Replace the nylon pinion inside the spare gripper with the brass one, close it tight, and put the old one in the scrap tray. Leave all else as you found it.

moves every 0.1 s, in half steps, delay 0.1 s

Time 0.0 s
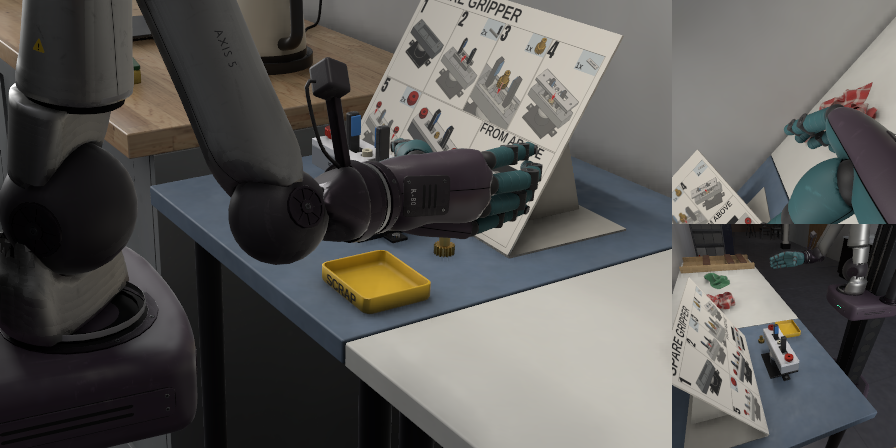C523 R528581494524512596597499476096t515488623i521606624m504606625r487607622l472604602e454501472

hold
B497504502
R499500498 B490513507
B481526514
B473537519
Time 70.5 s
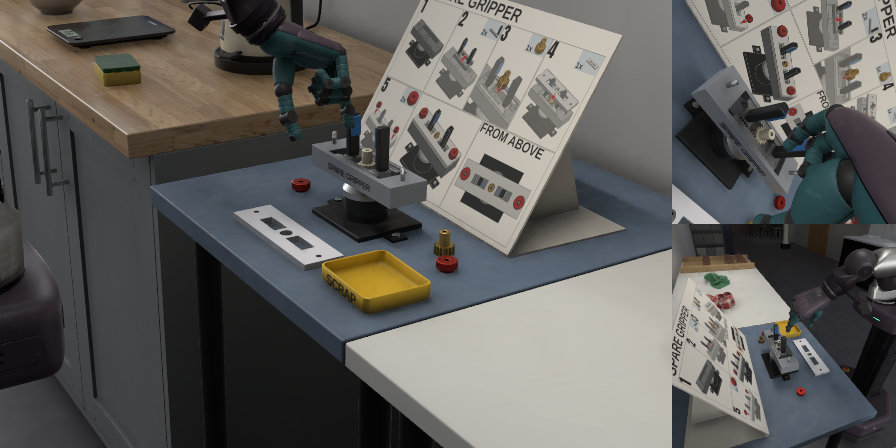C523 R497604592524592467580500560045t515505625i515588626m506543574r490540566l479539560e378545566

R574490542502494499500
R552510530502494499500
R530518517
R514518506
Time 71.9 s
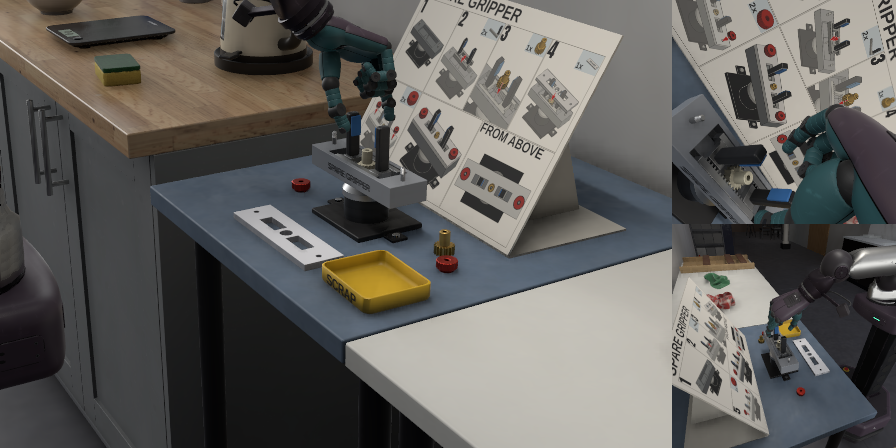C523 R510606599525592469578500563041t515509625i515585626m506543574r490540566l479539560e393546571

R501526497t500503500i500495500
R499526498t500503500i500495500
R499526498t500503500i500495500
R499524498t500504500i500495500
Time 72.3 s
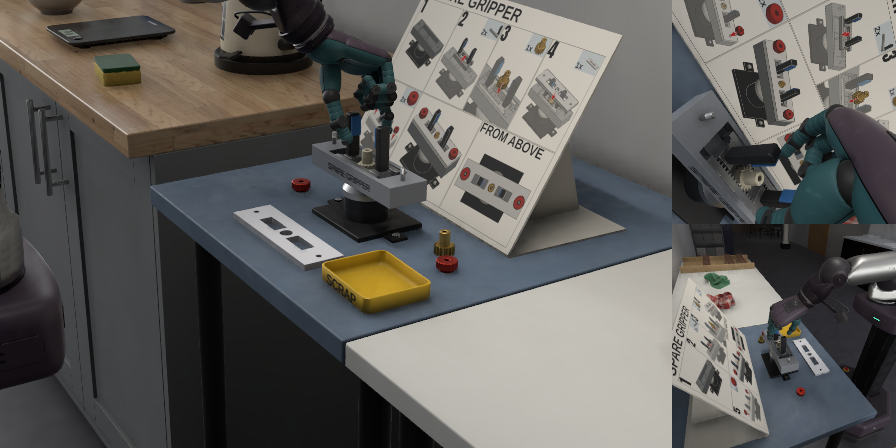C523 R510610599525592469578500563034t515512625i515578626m506543574r490540566l479539560e393548572

R501524497t500504500i500495500
R501524497t500504500i500495500
R498522496t500504500i500494500
R498514496t500505500i500494500
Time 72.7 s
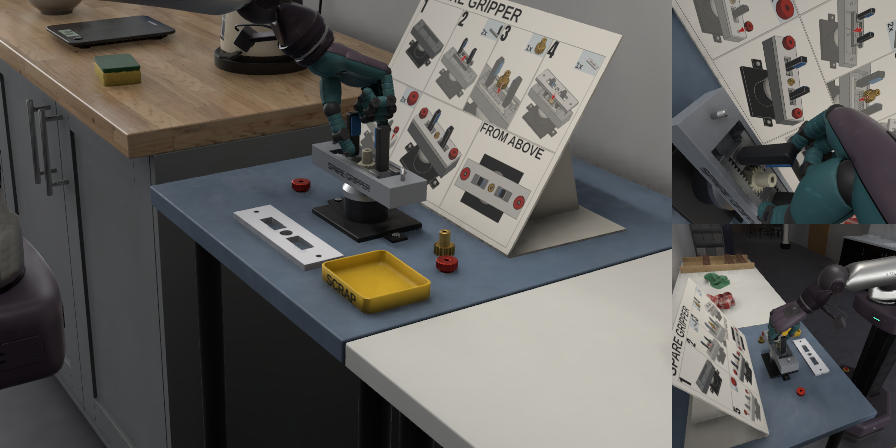C523 R510615599525592469578500563027t515516625i515572626m506543574r490540566l479539560e394549573

Rt500505500i500494500
Rt500505500i500494500
Rt500505500i500494500
Rt499505500i500494500
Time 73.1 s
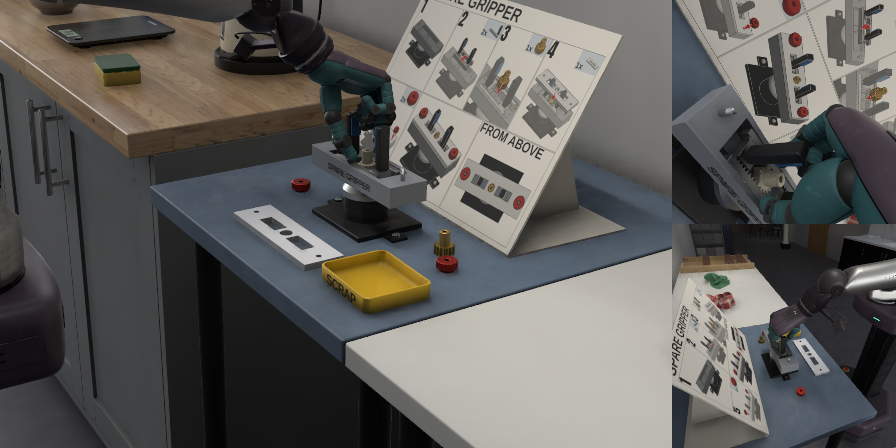C523 R510617599525592469578500563018t515522625i515565626m507543574r490540566l479539560e394550573

Rt500505500i501494500
Rt500506500i501494500
Rt500506500i501494500
Rt500506500i500498500
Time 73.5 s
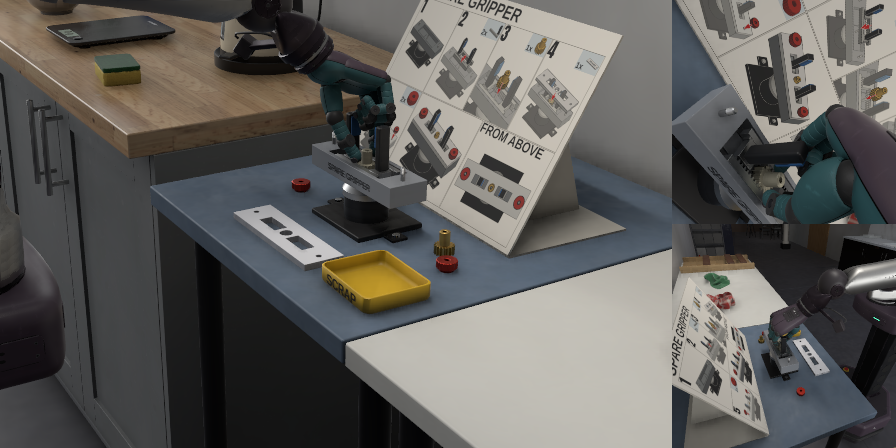C523 R510617599525592469578500563008t515528625i516559626m506543574r490540566l479539560e394550573

Rt500506500i500499499
Rt500502500i500497499
Rt500505498i501491497l500500499
Rt501508497i502486496m500500497r500500497l500500497
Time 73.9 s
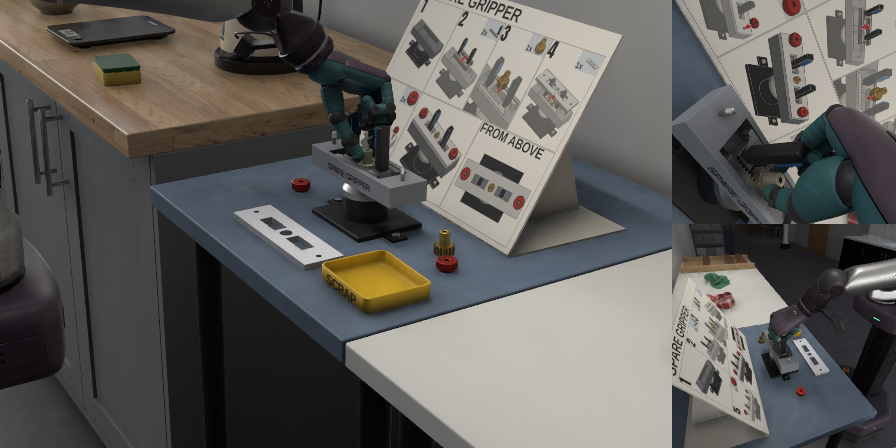C523 R510616599525592469578500563003t515533625i516558626m506543574r490540566l479539560e394550573

Rt501512496i503484495
Rm500500497r500500497
Rm500500497r500500497l501501498
Ri502486495m500500497l501501498
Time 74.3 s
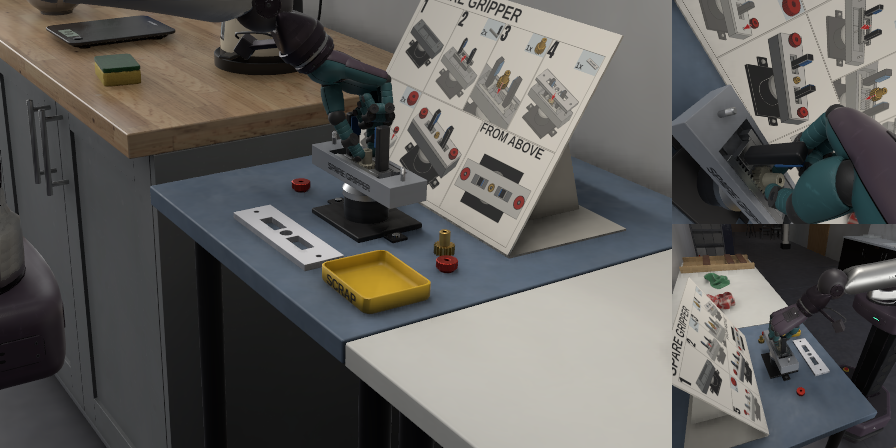C523 R510616599525592469578500563002t515533624i517556626m507544571r490540563l479539557e394550573

Rm500500497r500500497l501501498
R498490496m500500497r500500497l500500498e501494497
R498482496e500490496
R498472496m500500497r500501497l500500498e499488494
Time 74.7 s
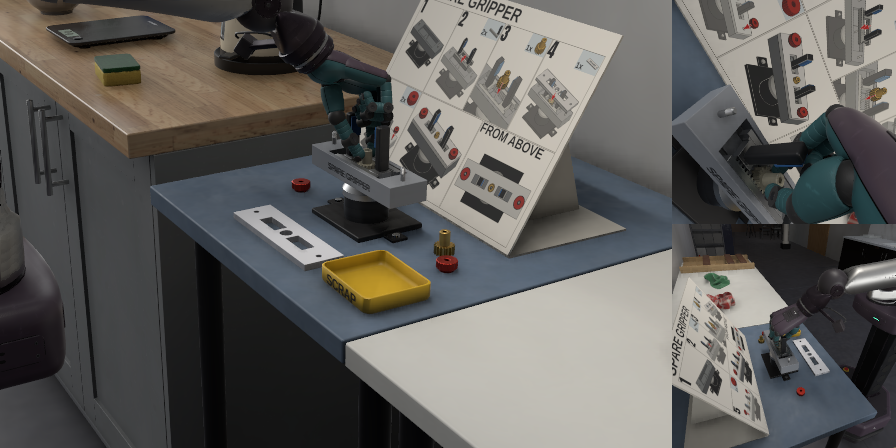C523 R510616599525592469578500563002t515533624i517556626m507544567r490540560l479540554e394550573

R498466496
R499466498
R499470498m500501498r499501499l500501498
R499480498
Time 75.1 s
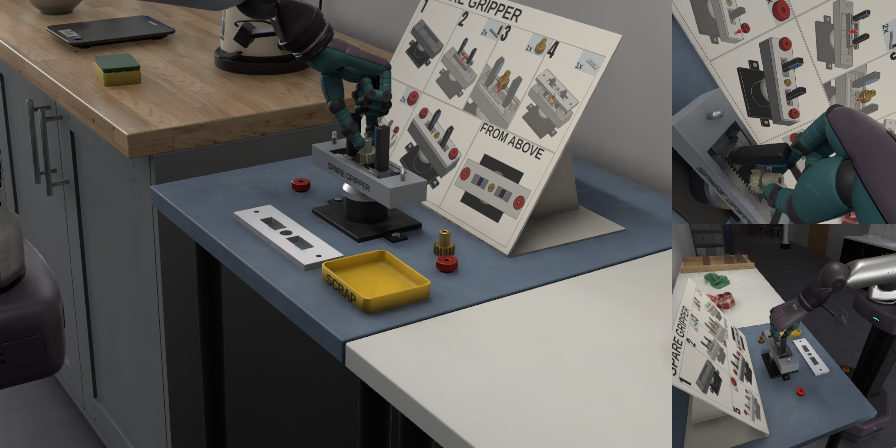C523 R510612599526592469578500563002t515533624i517556626m507544564r490541557l479540552e393548572

Rt501508498i501490497r500501499
Rt500505499i500493498m500500501r500501500l500500501
Rm500500502r500501501
Rt501505498m500500503r500500502l501499502
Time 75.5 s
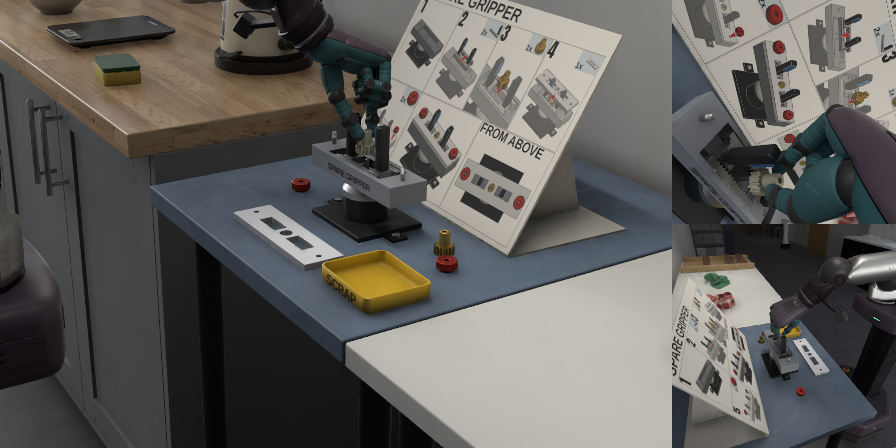C523 R510610599525592469578500563003t515532625i516556626m507545563r490542556l478541551e393547571

Rt501506498
R498490496
R498476496
R497450493
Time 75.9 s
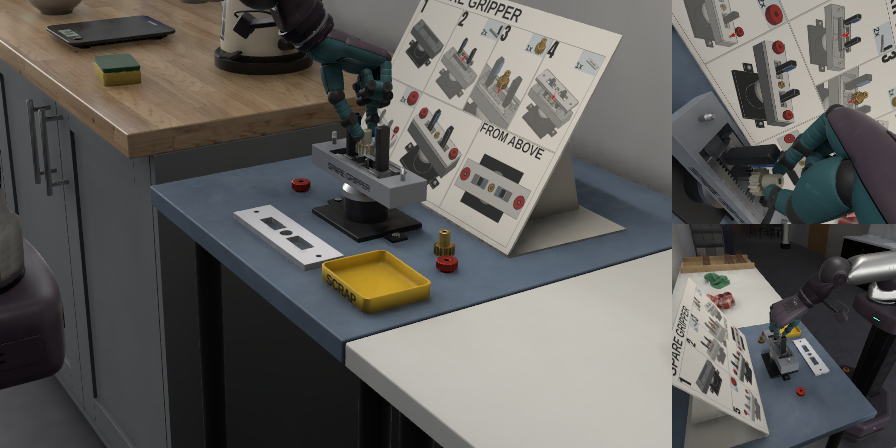C523 R510609599525592469578500563003t515532624i516556626m507545566r490542558l479540553e393547571

R495420489
R489392477501502497500e485460474
R480374463
R472372442502504499500
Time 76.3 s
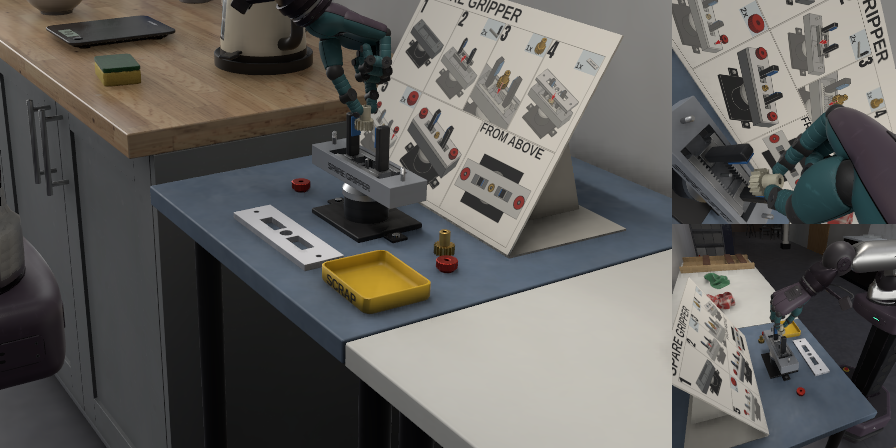C523 R509599598526592469578500563003t515532624i516556626m507545566r490542558l479540553e392544569

R465378423
R464398402500504500500t500507498i501492497r500500501l500500501
R463418382502504499500t500509498i501491497r499500500l500501500e451444435
R470450368t501510497i502490496m500500499r500501499l500501499e454448433
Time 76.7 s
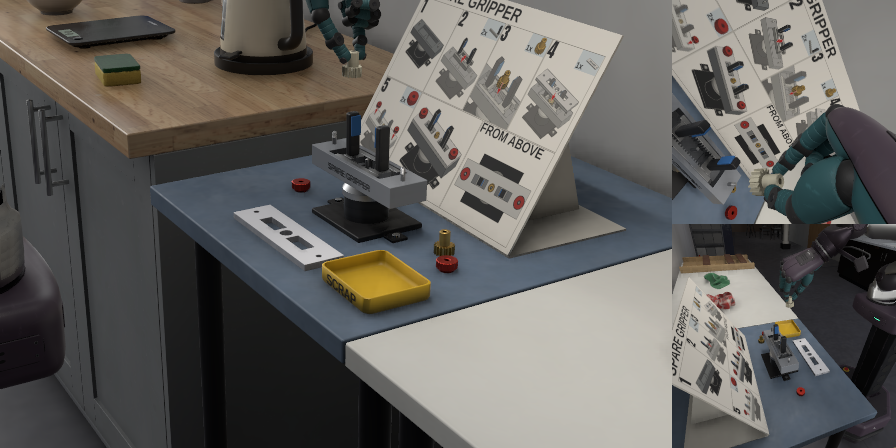C523 R504579588526592469579498562003t515532624i516555626m507545566r490542559l479540553e386535561

R479480359502504499500t501511497i502489496m500500498r500501498e463450433
R495518360500506500500t501512497i502488496m500500497r500501498l500501498e482456444
R513554371500506500500t501512497i502487496e505458455
R528584389500506500500t500509498i501491497r500500499e531460467
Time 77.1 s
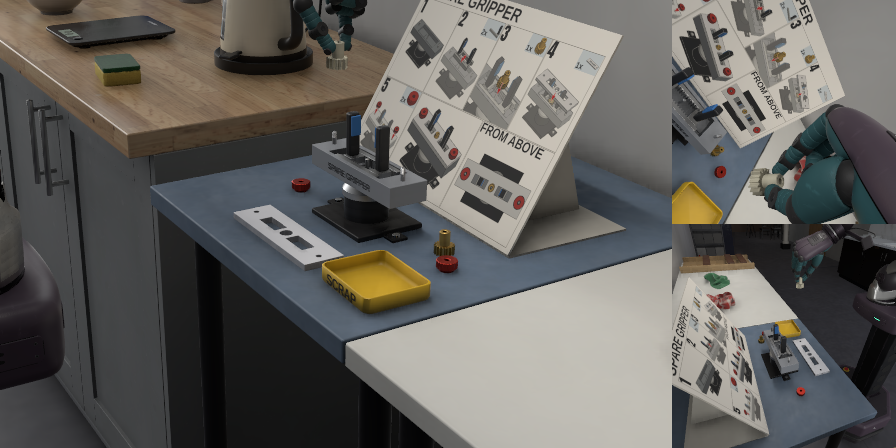C523 R500574567526592470580497560003t515532624i516555626m507545564r490543557l478541552e379526551

R540608412t500505499i501493498m500500501l500499500e553462477
R543622433501504497500t500506498m500500502r500499501l501499501e574464482
R541634451501504497500t501508498i502492497e591464485
R537638467t501509497i502490496r500500501e602466482
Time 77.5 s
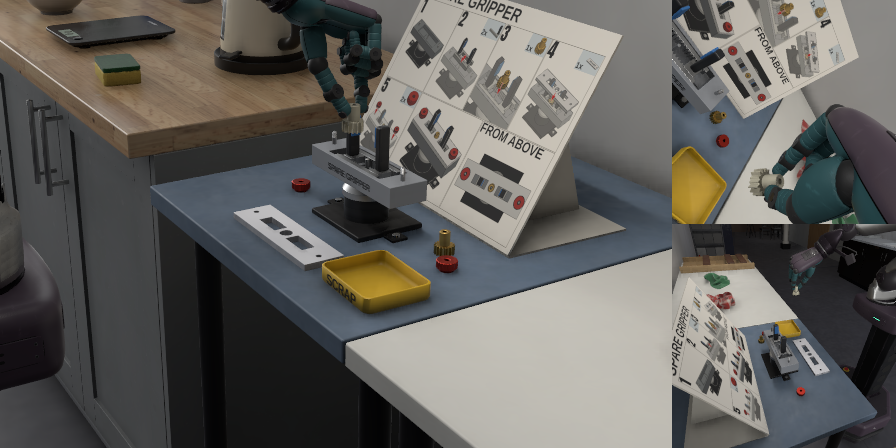C523 R505590552525592470581497558003t515532625i516556626m507545564r490543557l478541551e387520546

R529638477501504497500t501510497i502489496m500500499r500501499e616466473
R520624486t501512497i501488496l500501499e620466460
R511604490t501513497m500500498e619464443
R504582494502502499500i502487495e615466429
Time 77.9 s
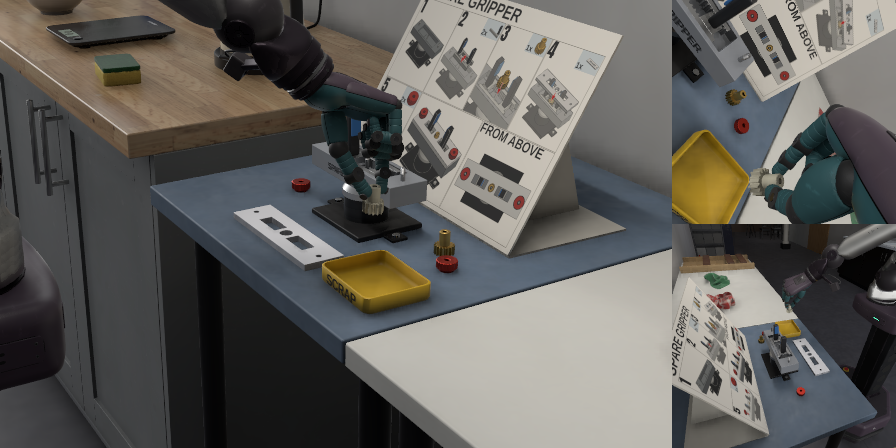C523 R511612547525592469582496556003t515532624i516555626m507545564r490543557l479541552e404514542

R502558495e596474432
R500536500t501512496e571482446
R501518502t501510497i502489496r500500499
R498508501t500507498i501493498
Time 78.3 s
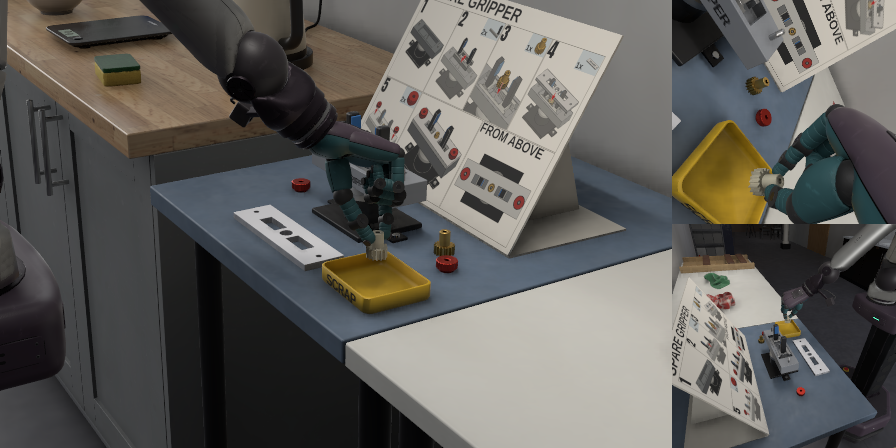C523 R512623547525592469583496555003t515532625i516555626m507545563r490543557l478542551e420510533

Rt500506498i501494498m500500502r500500501l500499501
Rr500499502l500499502
Rm500499503
Rr500499502
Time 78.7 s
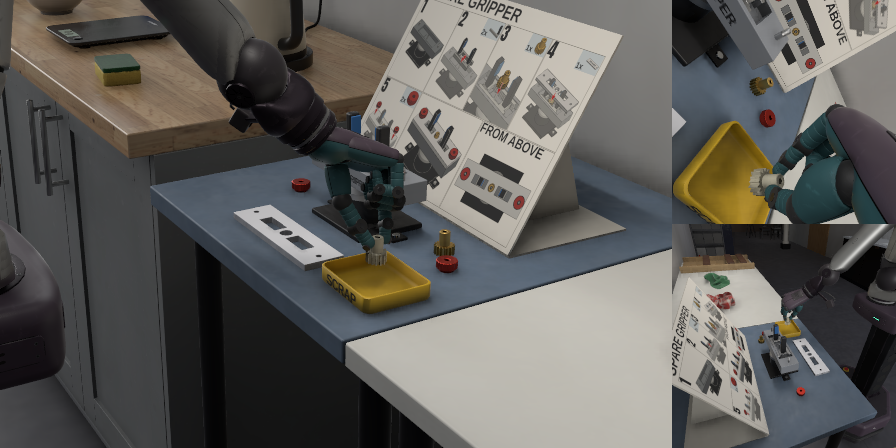C523 R512625547525592470583495556003t515532624i516556626m507545564r490543557l478541552e423509530

R499504498
R496512497
R495524498502500499500
R495532498
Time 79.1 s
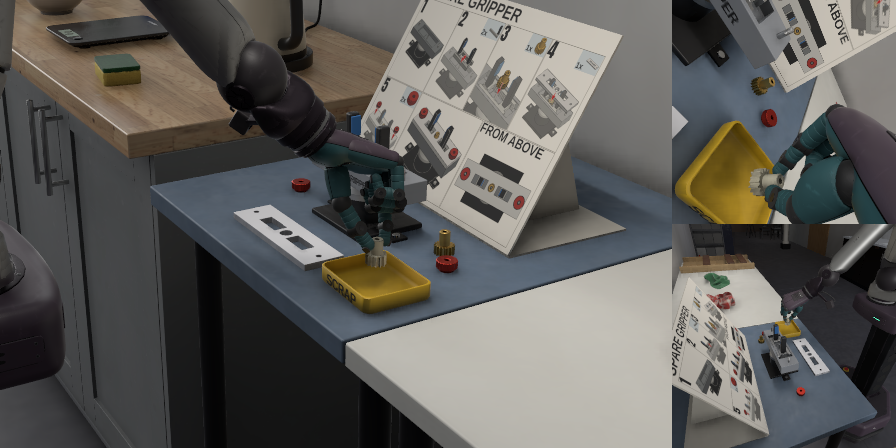C523 R511626547525592470583495556003t515532624i516556626m507544566r490542559l478541553e424509530

R497532499
R499528498502500499500
R499522498
R499518498
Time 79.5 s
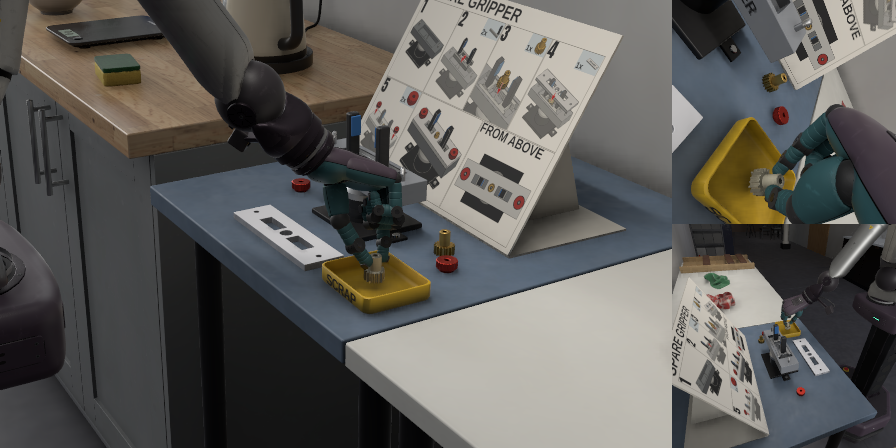C523 R511631547526592470583495556003t515532624i516556626m507544566r490542559l478541553e430510528

R499512498
R499508498
hold
hold
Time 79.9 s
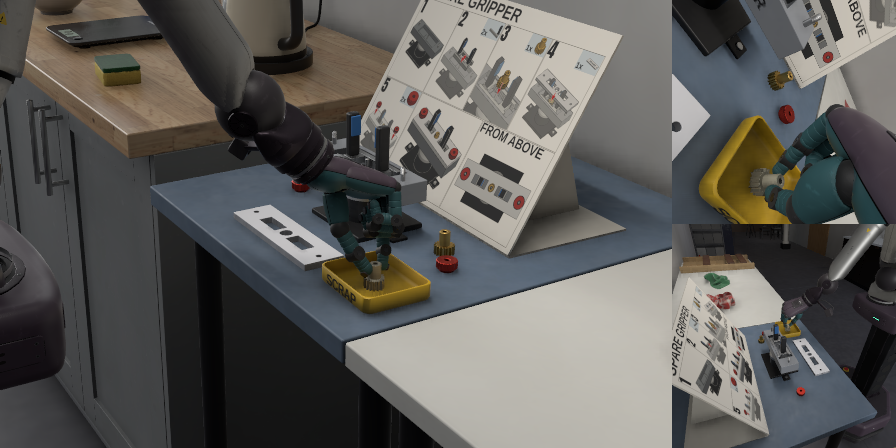C523 R511633547526592470583495556003t515532624i516556626m507544566r490542559l478541553e433511528

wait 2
Rt501506499l501500501
Rt501503499i501497499
R498498496t500499500i500501500l500500499
Rt500498500i500502500l499500499
Rt500496500i499504500
Rt500488500i499515499m500500502r500500502l500500502
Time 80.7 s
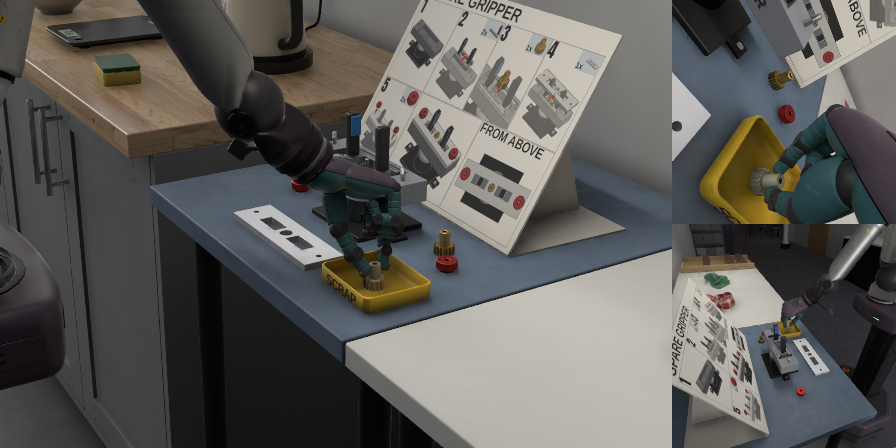C523 R511633547526592470583495556005t515530624i516557626m507544566r490542559l478541553e433511528

Rt500486500i499518499m500501503r500498503l501499504
Rt500492500i499514499m500501504r500498503l501500503
Ri500506500m499501503r500498503l500500502
Rm500499505r500500502l500500502
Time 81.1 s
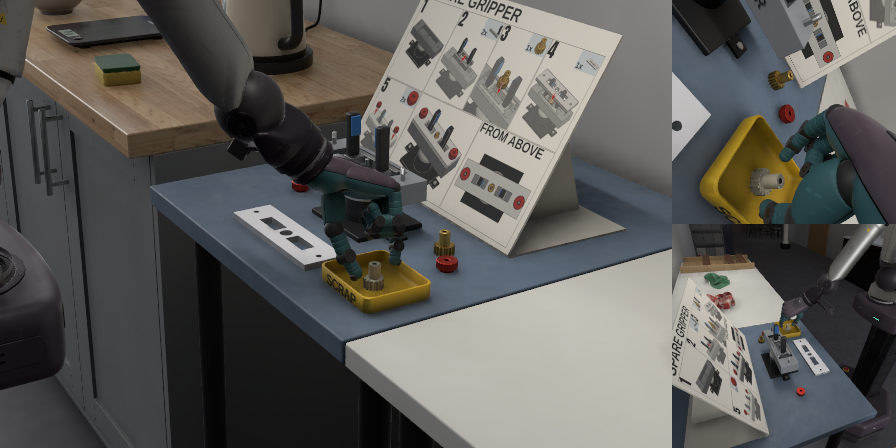C523 R511633547526592470583495556026t515518624i515574625m507545570r490540562l478540556e433511528

Rm500499504r500500502
R499490498r500501503l501499503
R499478498r500500502l500500501
R503462505r500501501l500499501
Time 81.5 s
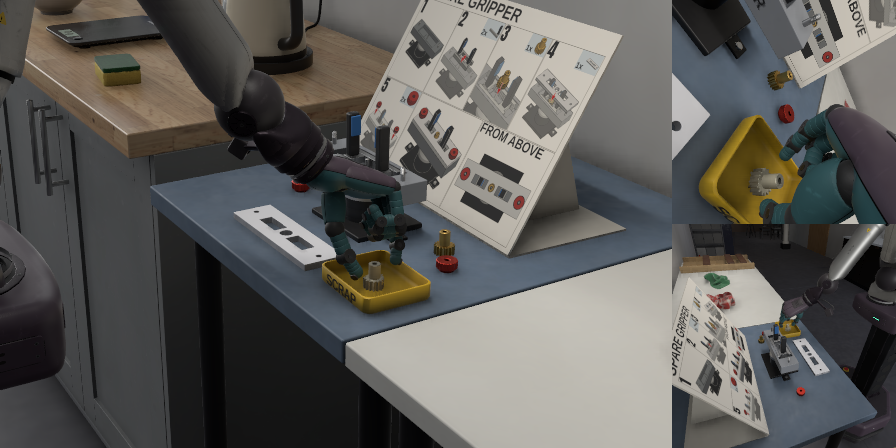C523 R511632547526592470583495555026t515519624i515575625m507544574r490540565l479540559e433511528

R507448519498500501500
R517450534498498501500l501499501
R529462550498496501500e407556634
R539474559e411588661
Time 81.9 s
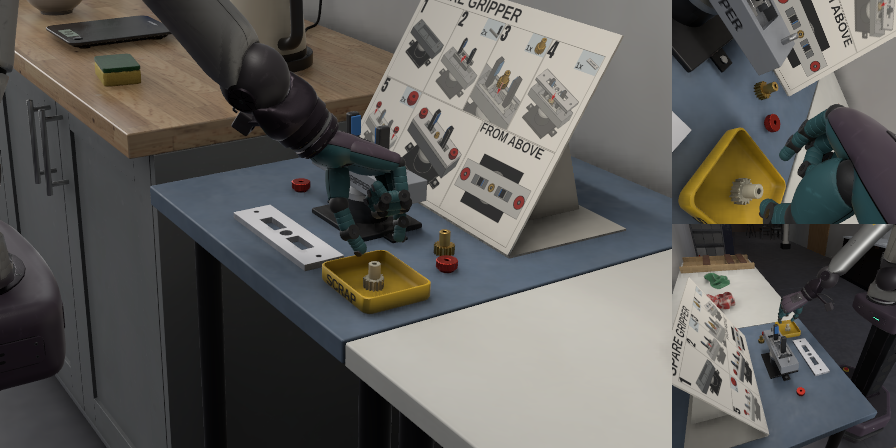C523 R513626550525592470583496556026t515519624i515575625m507544574r490540566l479539560e425510531

R547478564497494499500
R557480572497494499500
R570492577496494502500
R577504576496494502500
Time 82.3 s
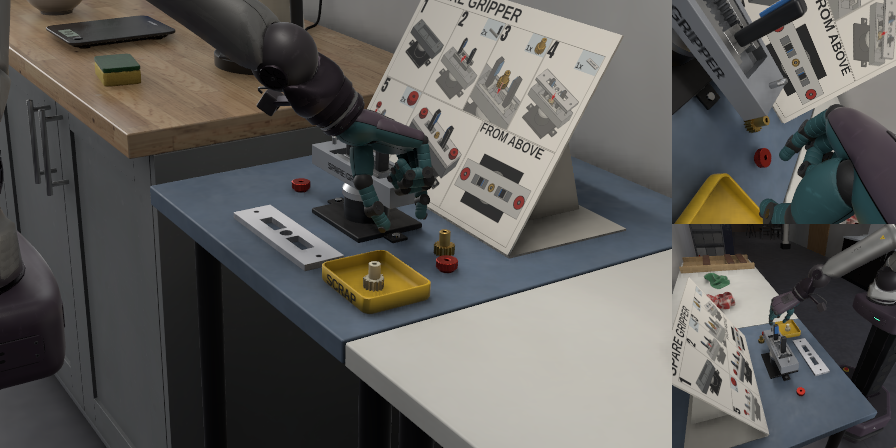C523 R520623561525592469581497558026t515519624i515575625m507544574r490540566l479539560e413525555

R573516569496496502500
R556520551
R535522532498498501500
R520516515
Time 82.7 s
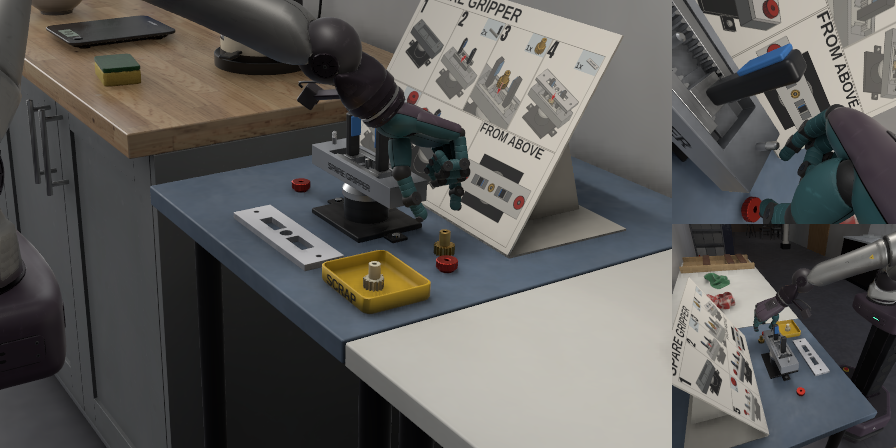C523 R532625571525591467580500560026t515519624i515575625m507544574r490540566l479539560e418539567

R509510505
hold
hold
hold
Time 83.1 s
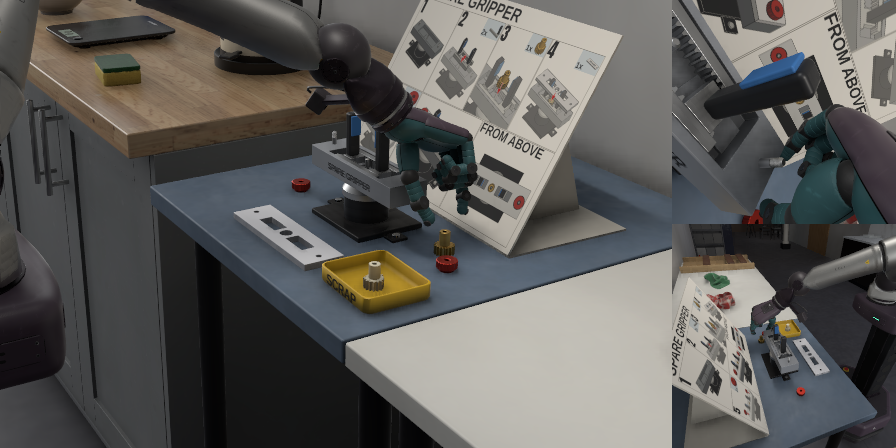C523 R533627573525591467580500560026t515519624i515575625m507544574r490540566l479539560e420542569

R499508498t501502500i500498500
R501516497t501505500i500495500
R500526496t500505500e515498495
R500530496t500505500i500495500e520498495
R498528496503500501500t500504500i500495500e518498496
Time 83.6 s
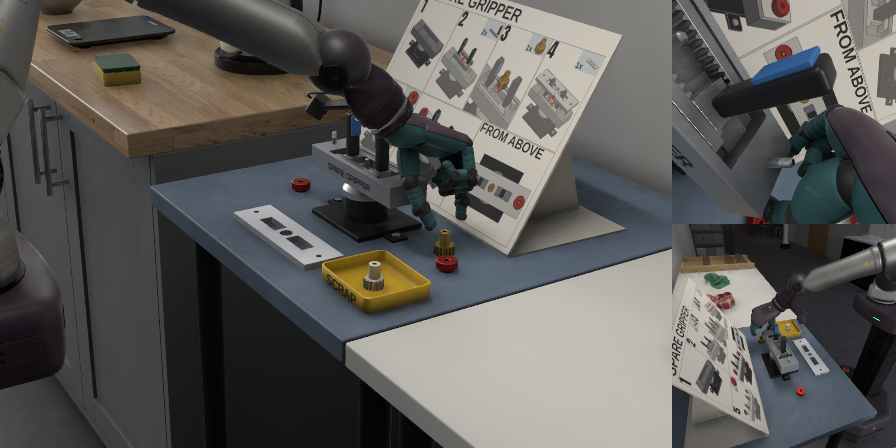C523 R534630573525591467580500560020t515522624i515571625m507544574r490540566l479539560e421543569

R499522498t500504500i500495500
R499514498t500504500i500495500
Rt500504500i500495500
Rt500504500i500495500
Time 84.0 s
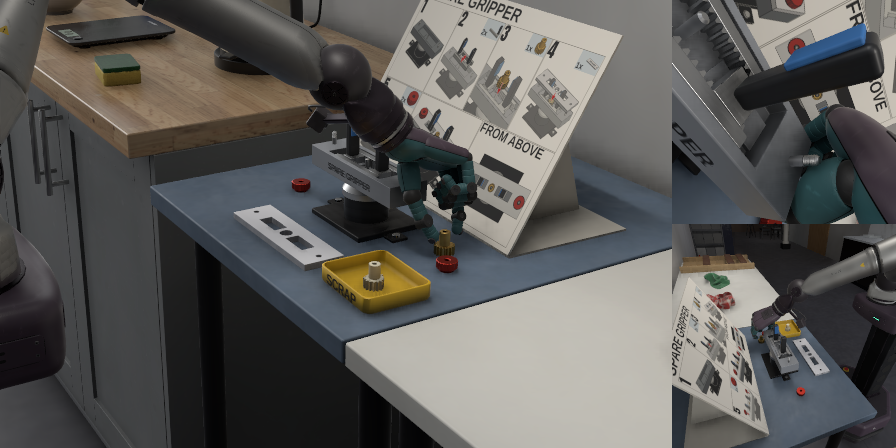C523 R534634573524592468580500560013t515527624i516565626m507544574r490540566l479539560e423543568

Rt500504500i500495500
Rt500504500i500495500
Rt500505500i501495500
Rt500505500i501494500
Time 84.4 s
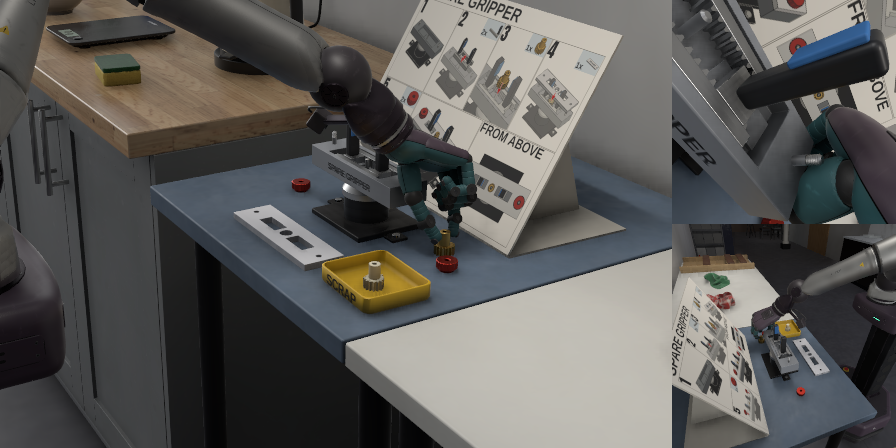C523 R534634573524592468580500560006t515531624i516560626m507544574r490540566l479539560e424542568

Rt500501499i500497499
Rt501505498i501493497m500500499l500500499
Rt502510497i502490496m500500497r500500497l500500497
R498492496t502513496i502489496
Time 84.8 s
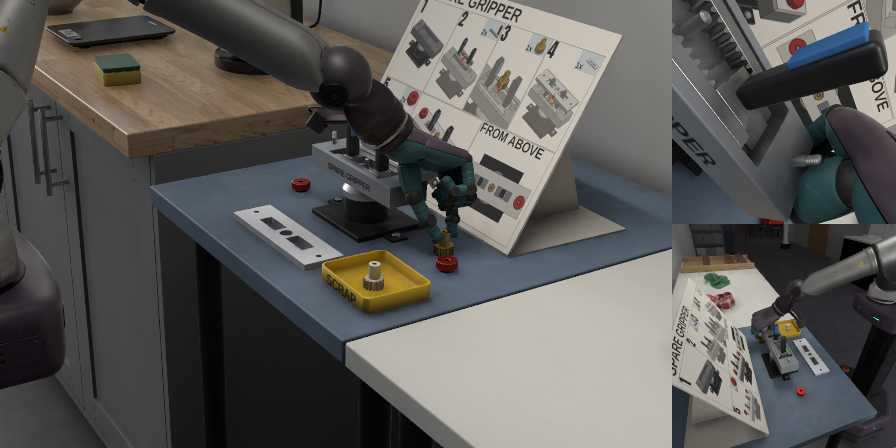C523 R534634573524592469580500560004t514532624i516557626m507544574r490540566l479539560e424542568

R498484496m500500497l501500497
R499478498499500498500m500500497r500500497l501501497
R501476497t501508498i501493498m500500497
Rt500504499i500495498m500500497r499500497l500500498
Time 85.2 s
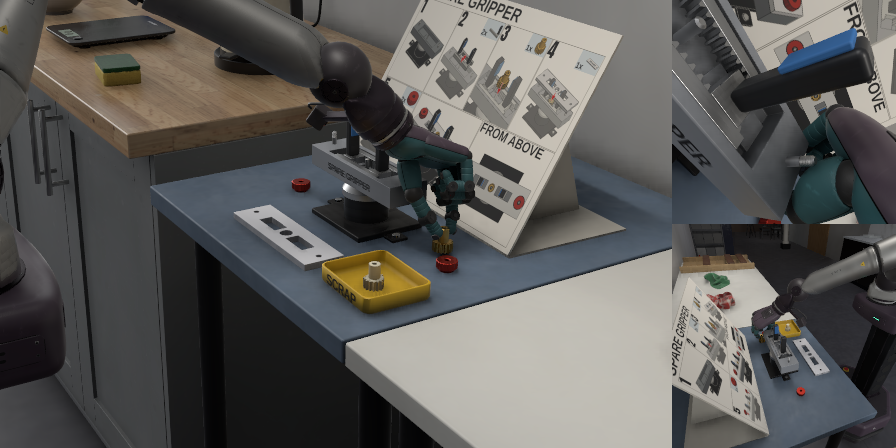C523 R533632573524592468580500560002t515534624i516557625m507544570r491540562l479539556e423542568

R500488496t500504499m500500497r499501498l500501498
hold
Ri501495499l500501500
hold
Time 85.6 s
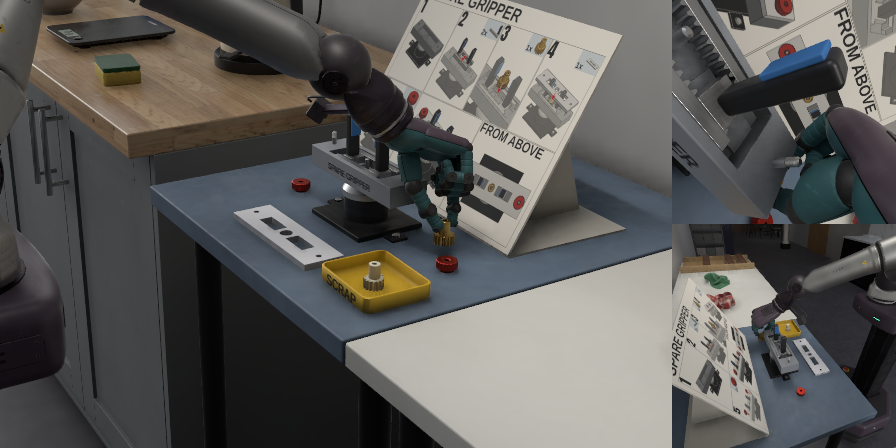C523 R534630573525591468580500560003t515533624i516557625m507544567r490541559l479540553e422542568

hold
R499486498
R499468498
R497434499500498500500
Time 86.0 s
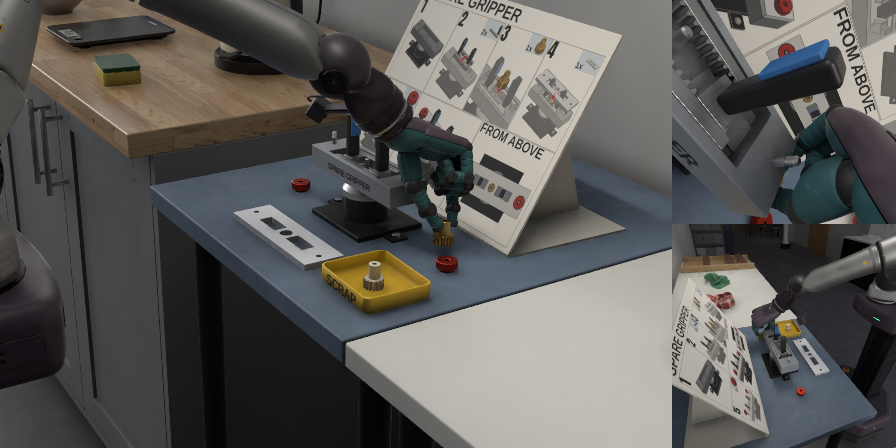C523 R533630573525591468580500560003t515533624i516558626m507544566r490541559l479541554e422542568

R496404502
R493380503500496500500
R488364508e460466482
R482358513502496499500e458466478
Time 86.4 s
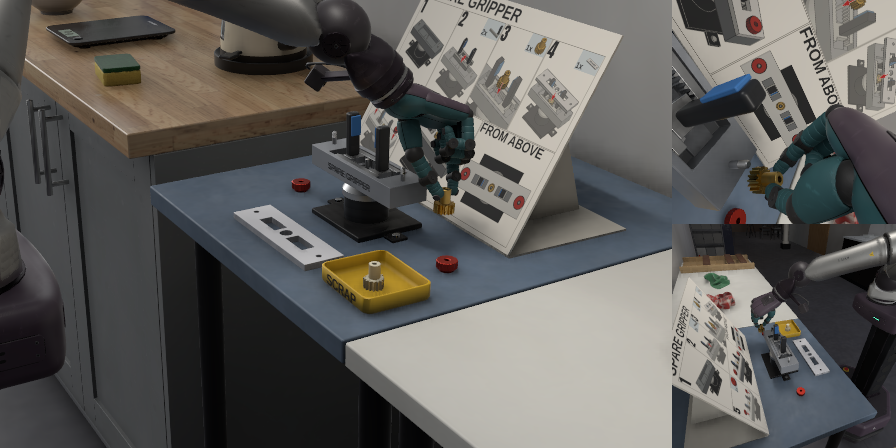C523 R533617573525591468579500561003t515533624i516558626m507544566r490541559l479541554e417539567

R476354520502496499500e456468479
R467358529502496499500e456474481
R459364540500496500500i501494498
R446378553500496500500
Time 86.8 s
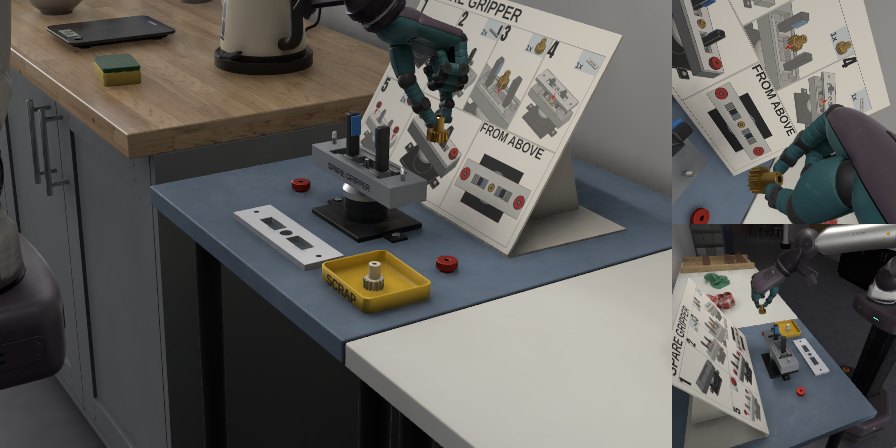C523 R530595577526592470577499563003t515533624i516558626m507544566r490541559l478541554e410533564

R434398565500496500500t501506499i501493498r500501499
R424444577502496499500t500505499i500494498m500500499l500500499
R421496580502496499500t501507499i501493498e440520509
R431556569500494500500t500505499i501495498
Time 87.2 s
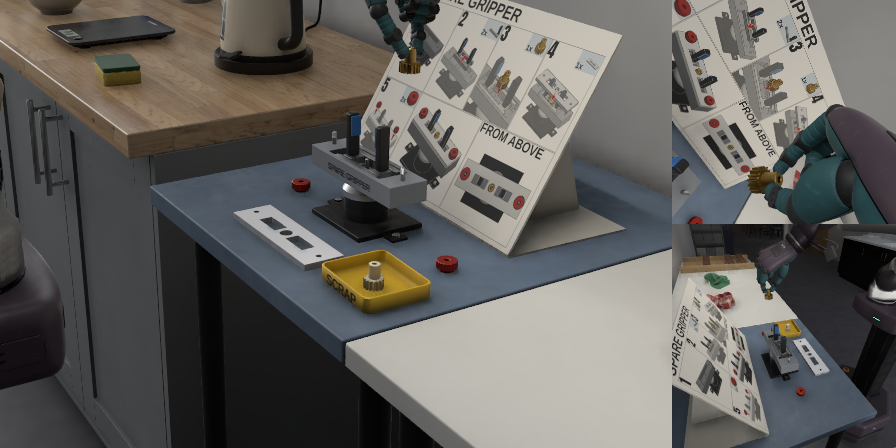C523 R521578587527592471576498565003t515533624i516557626m507544566r490542559l478541554e401533563

R447598552m500500501l501500500
R466622532501496502500r500500501
R478628519503496501500
R486616509
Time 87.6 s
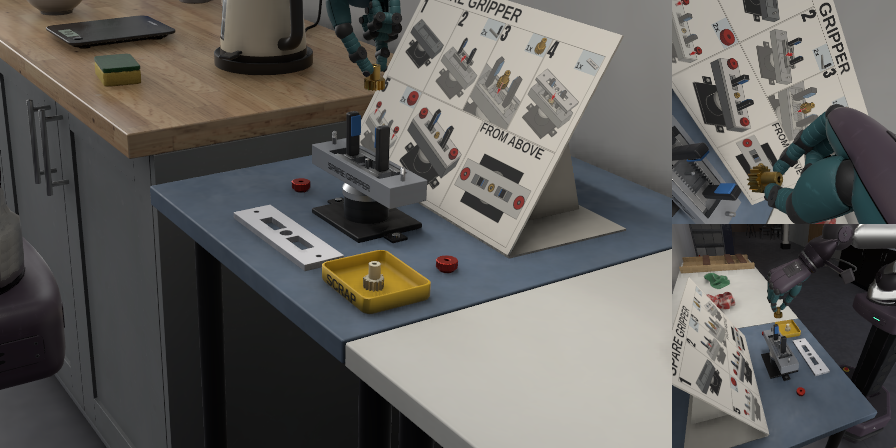C523 R511590597528592471574498567003t516533625i516557625m507544566r490542559l479541553e394538566

R492598502l500500501e500520513
R496570500
R498548496
R499526498
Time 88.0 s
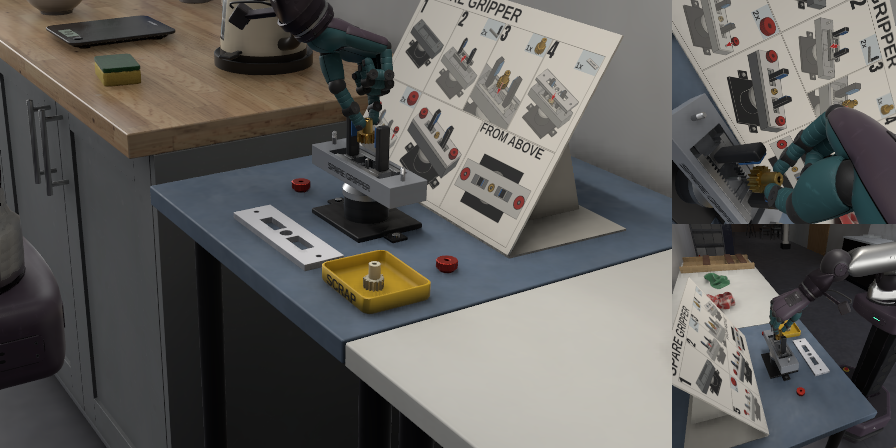C523 R510607599528592473573498568003t516533625i516557625m507544567r490542560l478541554e394542568

hold
hold
R498500496
hold
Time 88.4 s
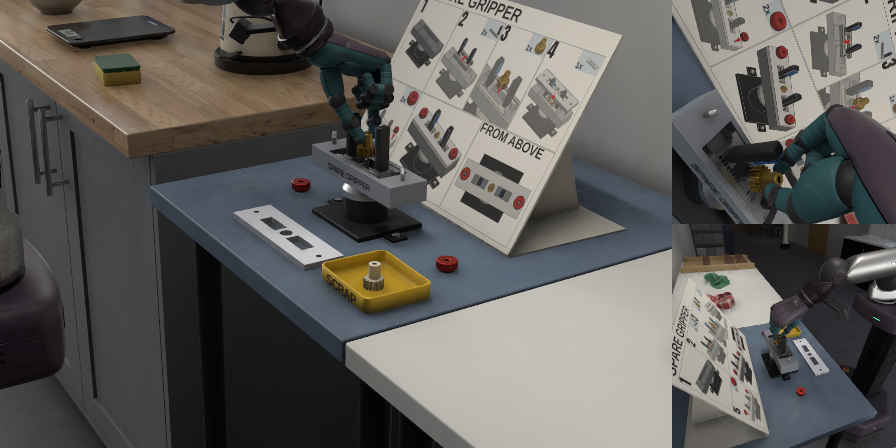C523 R510610599528592473573498568003t516533625i516557625m507544567r490542560l478541554e394543569

hold
R499498498500498500500
R501500497497498499500
R501502497
R501506497
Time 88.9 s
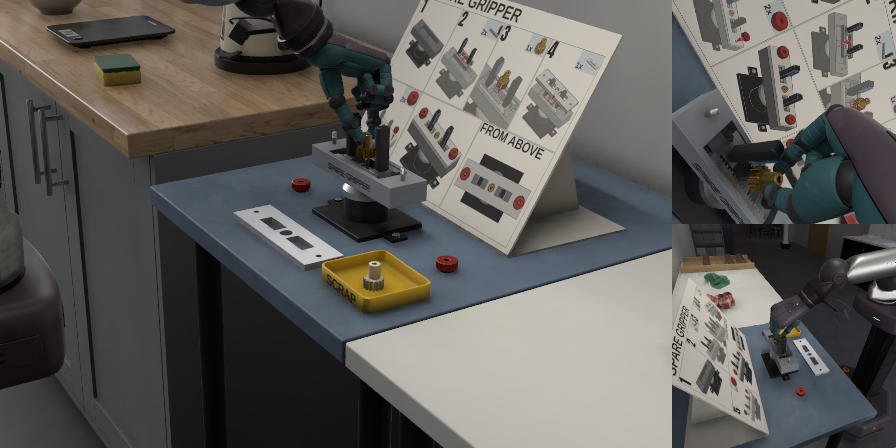C523 R510611599529592472573498568003t516533625i516557625m507544567r490542560l478541554e394543569

R499510498
R499512498
R499512498
R501512497
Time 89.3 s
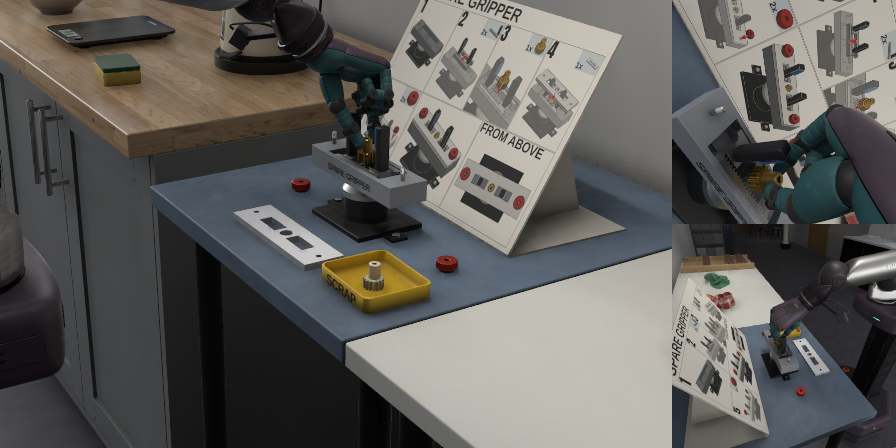C523 R510612599529591472573498569003t516533625i516557625m507544567r490542560l478541554e394544570

R501512497
R498512496
R498512496
R498512496
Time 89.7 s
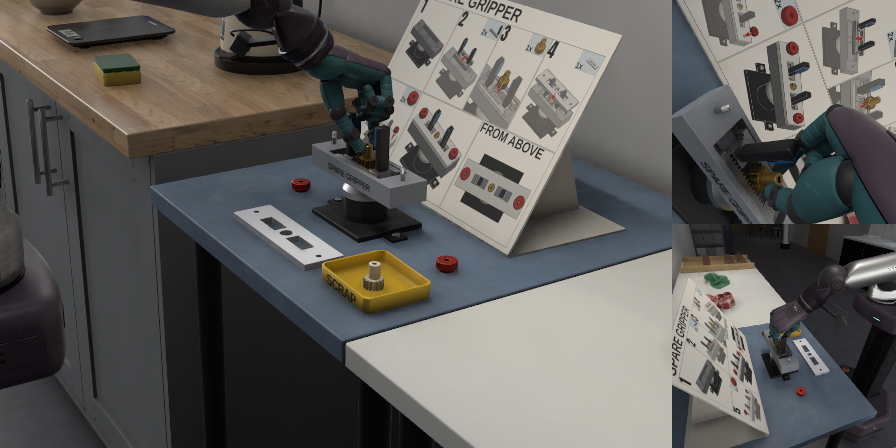C523 R510615599529591472573498569003t516533625i516557625m507544567r490542560l478541554e394544570

R499510498
hold
hold
hold
